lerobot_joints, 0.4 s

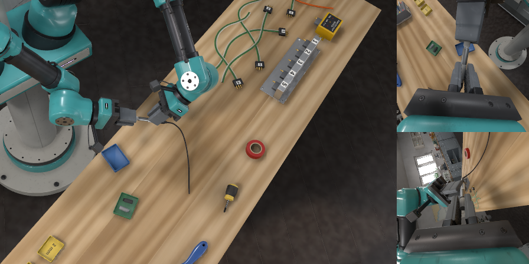R joints -28 34 127 -30 -39 -91, 579 90 185, 53 79 -32, -20 -25 -95, 11. L joints -4 35 87 29 68 -134, 615 152 175, -14 -72 -68, -84 45 -31, 11. Camera 1124 -345 1451, -27 39 -88, 64 76 14
{"right_j1.pos": -28.0, "right_j2.pos": 34.2, "right_j3.pos": 127.0, "right_j4.pos": -30.1, "right_j5.pos": -38.6, "right_j6.pos": -90.5, "right_grip.pos": 12, "left_j1.pos": -3.7, "left_j2.pos": 34.8, "left_j3.pos": 87.1, "left_j4.pos": 29.5, "left_j5.pos": 68.0, "left_j6.pos": -134.1, "left_grip.pos": 11}

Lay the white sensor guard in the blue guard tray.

{"right_j1.pos": -27.9, "right_j2.pos": 34.2, "right_j3.pos": 127.4, "right_j4.pos": -29.7, "right_j5.pos": -39.3, "right_j6.pos": -139.4, "right_grip.pos": 8, "left_j1.pos": -3.8, "left_j2.pos": 34.8, "left_j3.pos": 87.1, "left_j4.pos": 29.2, "left_j5.pos": 68.0, "left_j6.pos": -134.2, "left_grip.pos": 0}
